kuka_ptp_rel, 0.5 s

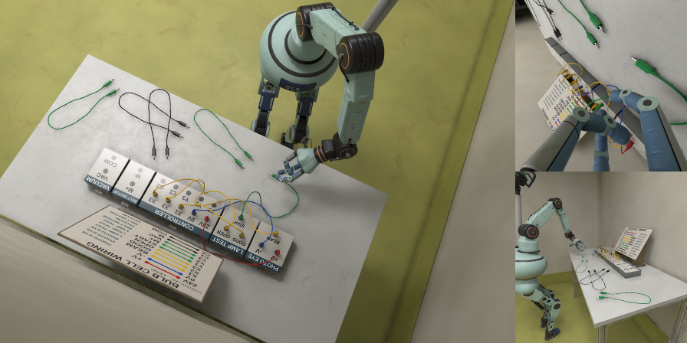R joints -18 35 118 -82 59 33, 459 -59 106, 30 -77 -56, 65 60 -47, 33, tips 0 28 102, 19 12 146, -20 12 147. Torso joints 269. Base. Camera 933 -253 1531, -31 8 -95, -9 99 11

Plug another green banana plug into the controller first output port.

PTP_REL {A1 0.33, A2 1.19, A3 -3.46, A4 6.33, A5 -0.01, A6 15.28}
GRIP(33.7)
